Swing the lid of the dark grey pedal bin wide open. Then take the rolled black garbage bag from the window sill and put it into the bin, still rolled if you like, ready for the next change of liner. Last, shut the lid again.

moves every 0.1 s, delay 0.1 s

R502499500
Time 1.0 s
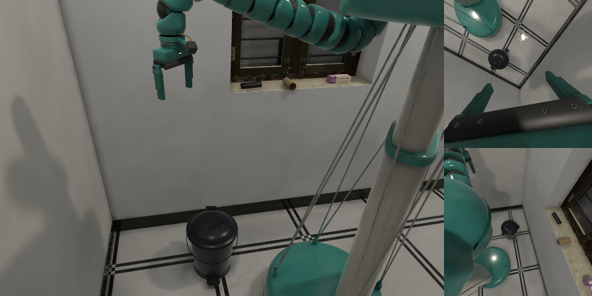C531 R466578457500600500445500417110e518516475

R497505504501502501500e498510502
R490512509501505503500
R482522516502508506500
R475527522502510508500
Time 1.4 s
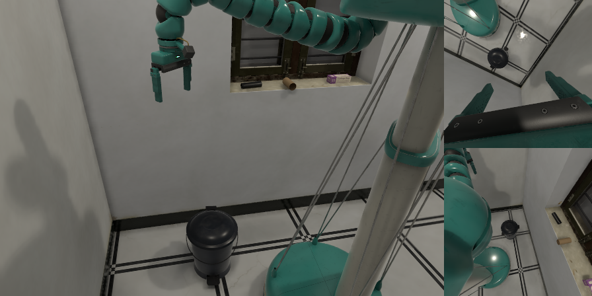C531 R463582460497600501441499419110e517519475

R472533525502511509500
R472536528501510510500
R474537529500509510500
R477539529498508510500
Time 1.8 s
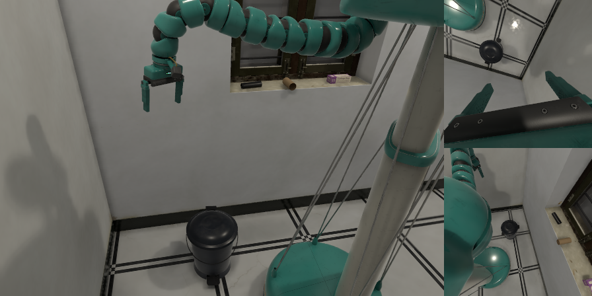C531 R451596470486599504430493429110e515532479

R480539530496507510500e499558527
R486542531494507508500e502558532
R490542532493508508500e505557534
R494541532492509507500
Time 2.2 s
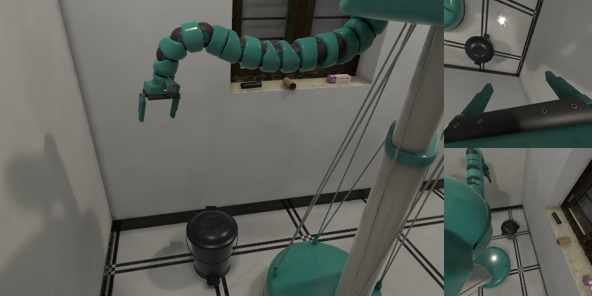C531 R444613483475597500424481438110e514554489

R499541532491510507500
R504541532491512506500
R509541532491512506500
R513541532492513506500
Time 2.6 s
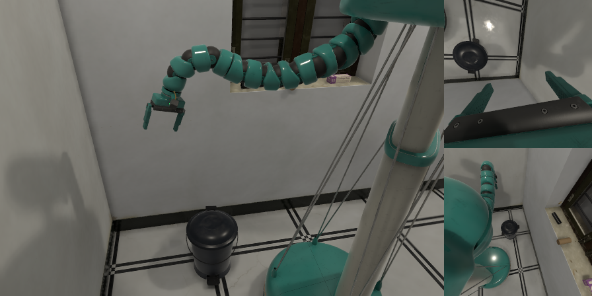C531 R443630496466594494418467454110e519576504

R518539531493513506500
R522538529493512505500
R526538527494511505500
R529537525495510506500
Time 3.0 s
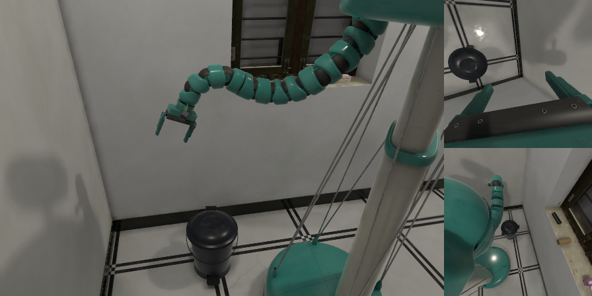C531 R451646509457590491414456473110e531597519

R533536521497509506500
R535534518498508507500
R537532513498506507500
R541533510499505506500
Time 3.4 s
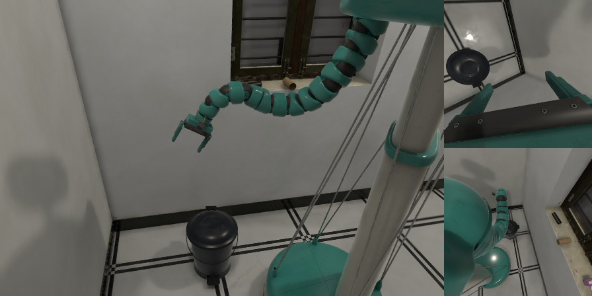C531 R465661518448585493416447486110e550615528

R542531505499503507500
R543530501500502506500e556529508
R545529498500501506500e555525506
R545527495500500506500e556523503
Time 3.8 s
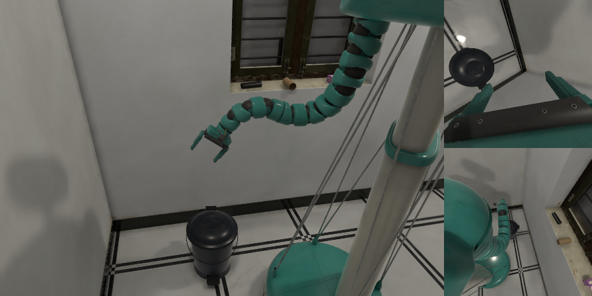C531 R482674520440580494421440490110e573629532

R546525493500499506500e555520501
R547525491500498504500e554517501
R548523489499497504500e554513502
R548520488499496504500e554510503
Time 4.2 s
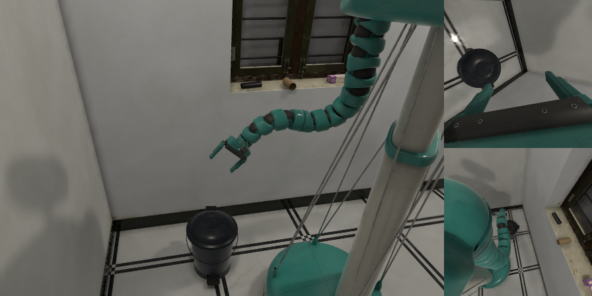C531 R502684517434575493426434489110e596637533

R547518489499495504500
R546518490499495503500
R538513491498496502500
R528509493
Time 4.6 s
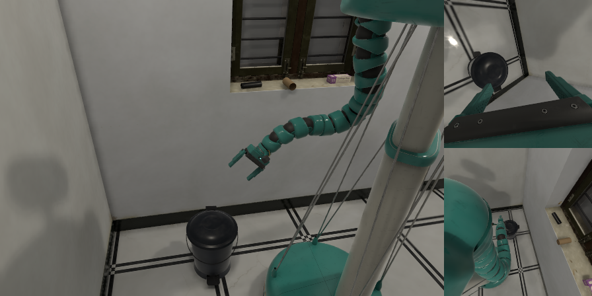C531 R522691513431571487430430486110e618641534

R516505495499499501500
R507503497
hold
hold
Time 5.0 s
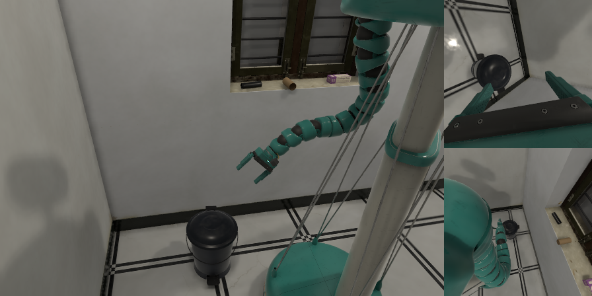C531 R528693512430570485431429486110e626641534

hold
hold
hold
R499499499
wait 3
R500501499
R500505499e498504504
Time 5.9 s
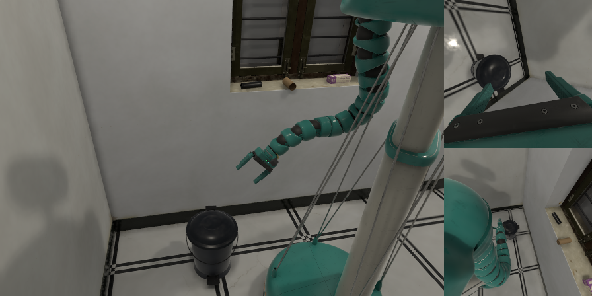C531 R527693512430570485431429486110e626641534

R499510499e498509504
R499515499e499516502
R500519499e500520500
R500523500e500522500
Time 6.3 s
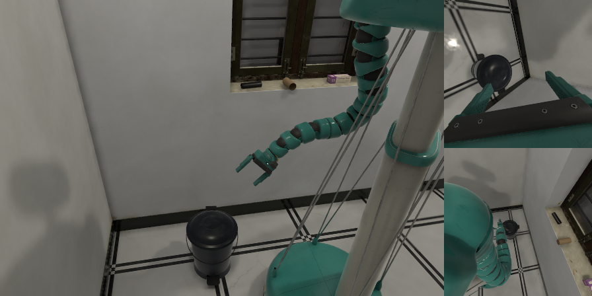C531 R527697511430570485431429486110e625645535

R500526500e500523499
R500525499e500523499
R501522499e500522500
R500521499e500521500
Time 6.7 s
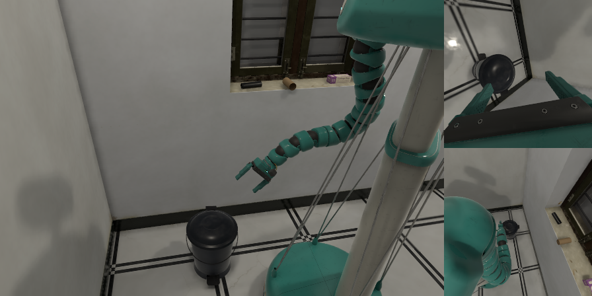C531 R527707511430570485431429486110e625654535

R500522500e500521500
R500521500e500521500
R500521500e500521500
R500520499e500521500
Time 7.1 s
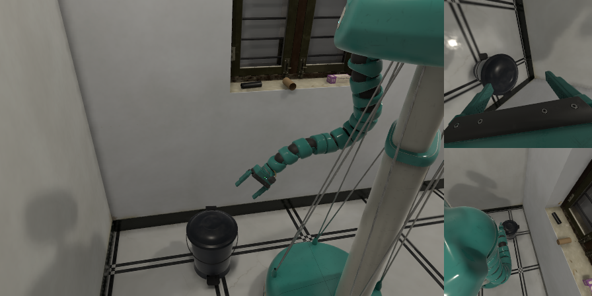C531 R527716511430570485431429486110e625663534

R500519499e500521500
R500520499e500521500
R500521500e499521501
R500521499e499521501
